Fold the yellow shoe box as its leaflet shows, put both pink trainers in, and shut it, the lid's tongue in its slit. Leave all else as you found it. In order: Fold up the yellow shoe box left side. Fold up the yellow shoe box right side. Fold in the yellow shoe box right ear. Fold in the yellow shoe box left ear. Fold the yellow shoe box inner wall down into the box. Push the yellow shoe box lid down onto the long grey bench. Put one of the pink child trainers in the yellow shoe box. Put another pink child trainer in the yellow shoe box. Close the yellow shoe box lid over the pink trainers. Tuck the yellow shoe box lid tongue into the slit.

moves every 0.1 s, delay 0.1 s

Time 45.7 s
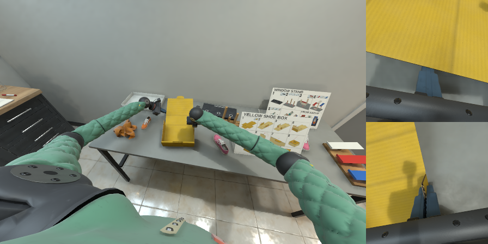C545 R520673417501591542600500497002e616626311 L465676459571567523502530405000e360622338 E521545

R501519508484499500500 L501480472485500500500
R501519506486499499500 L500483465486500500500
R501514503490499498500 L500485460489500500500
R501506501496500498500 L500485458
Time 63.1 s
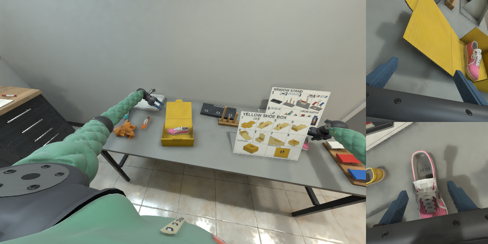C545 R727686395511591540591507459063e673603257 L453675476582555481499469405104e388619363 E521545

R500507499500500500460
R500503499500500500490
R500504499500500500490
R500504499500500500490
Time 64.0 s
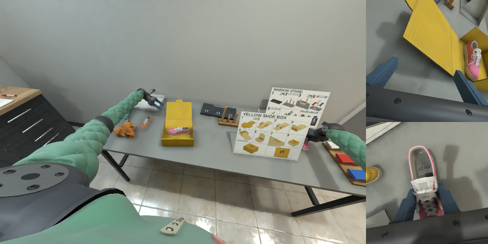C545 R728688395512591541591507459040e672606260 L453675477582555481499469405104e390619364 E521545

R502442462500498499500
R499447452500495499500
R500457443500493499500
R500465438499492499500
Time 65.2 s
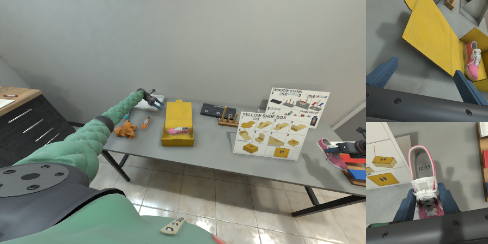C544 R700650345504591541600499492040e688575197 L453675477582555481499469405104e389619365 E521545

R429497507500489501500
R428497507500489501500
R429497506500489500500e500513523
R428496506500489500500
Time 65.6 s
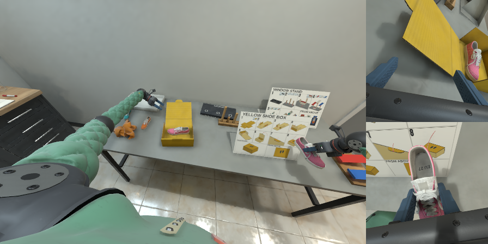C545 R670650347497591542600500508040e688578200 L453675477582555481499469405104e389619364 E521545

R430496507500490500500
R431498507500490501500
R430499507500489500500
R431499508500489500500
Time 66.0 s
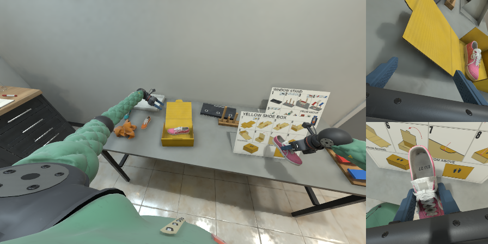C545 R640649351491591541597499524040e688584210 L453675477582555481499469405104e389619364 E521545

R432499509500489501500e491524544
R433499509499488501500e489523548
R433500511500488500500e486525551
R432501512500487500500e483527553
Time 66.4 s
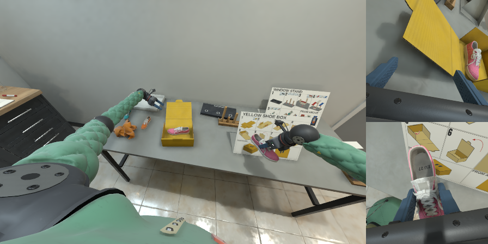C545 R610649355484591538592500540040e685594226 L453675477582555481499469405104e390619364 E521545

R434501513500486501500e479525555
R435502514500486501500e477523556
R435503516500485501500
R437503516499485500500
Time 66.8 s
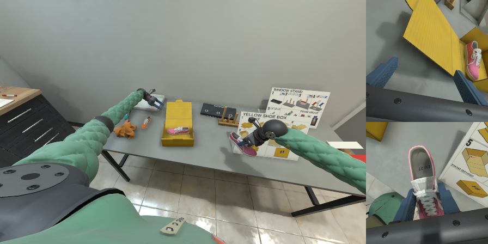C545 R581651361476591533582500558040e677604247 L453675477582555481499469405104e390619364 E521545

R439503517500485500500
R439504518500484501500
R439505520499483501500e462512556
R442504521500483501500e461508554
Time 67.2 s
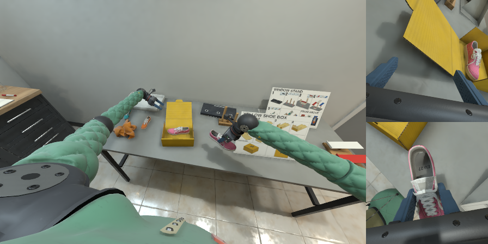C545 R553653369468591526565501576040e664612271 L454675477582555481499469405104e389619363 E521545

R443505521500483501500
R442506522500482501500
R443505523500482500500
R442506524499482500500
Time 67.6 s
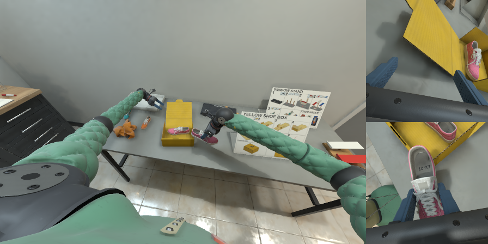C545 R528656379462591515543503590040e648615292 L454675476582555481499469405104e389619363 E521545

R442507523499482501500
R444506523500482501500
R444505523500482501500
R449505521500484500500
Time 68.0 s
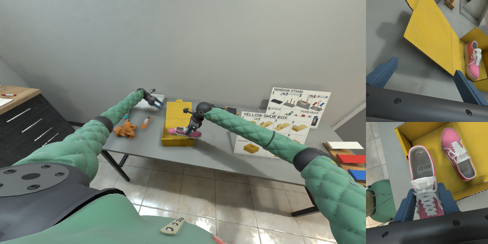C545 R503660390459591502516505599040e626616312 L454675476582555481499469405104e390619362 E521545

R468502512500490500500
R490498503
R502497498501500501500
hold
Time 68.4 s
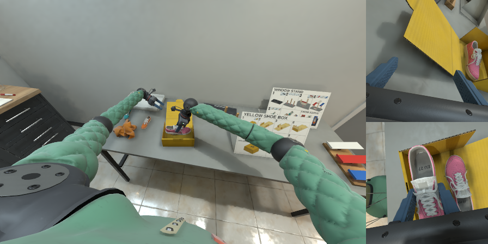C545 R489662396459591495501505600040e612615320 L455675476582554481499468405104e390619362 E521545

R502500498
R501514499
R502529499
R502536499
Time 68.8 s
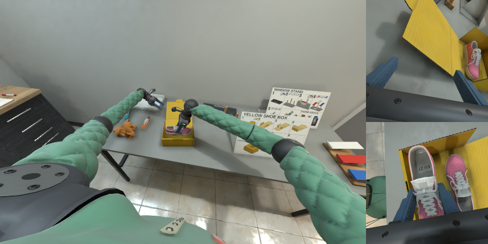C545 R489663396459591496501505600040e611616320 L454675476582555481499469405104e389619362 E521545

R502539498
R501539498
R501537498501500500516
R500523499
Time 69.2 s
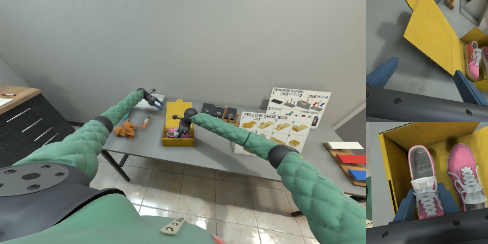C545 R489682396459591496501505600040e609623317 L455675476582555481499469405104e390619362 E521545

R501507499
hold
hold
hold
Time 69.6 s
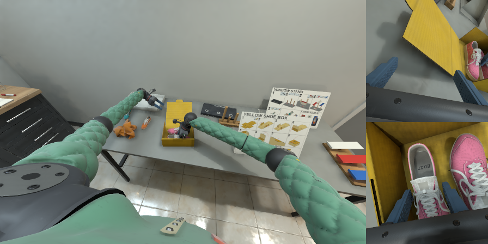C545 R489689396459591496500505600056e608626316 L455675476582555481499469405104e390619362 E521545

hold
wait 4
R501497498
hold
hold
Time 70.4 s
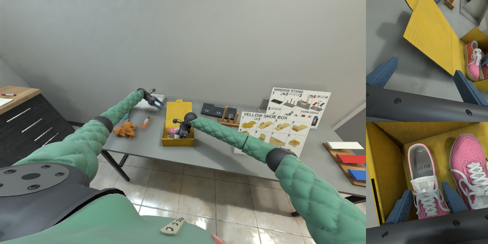C545 R489688396459591496500504600056e608626315 L455675476582555481499469405104e390619362 E521545

R501498498
hold
R500497499
R500479499
R501456498
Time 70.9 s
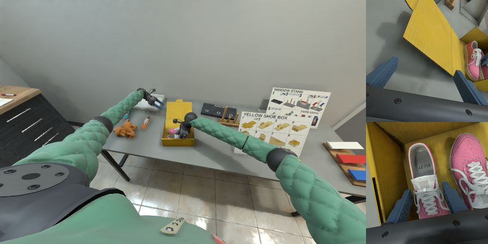C545 R489688396459591496500504600056e608626315 L455675476582555481499469405104e390619362 E521545

R502442498500501500500
R503443497499503500491
R512456495499511500500
R523470492500521501483e522499488
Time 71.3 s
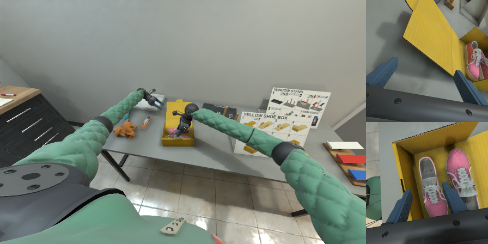C545 R490667396459591497503505600056e613617319 L455675476582555481499469405104e390619362 E521545

R530484489500527501500e527508479
R532490489500529501492
R531493489500529501500
R531494489500529500492
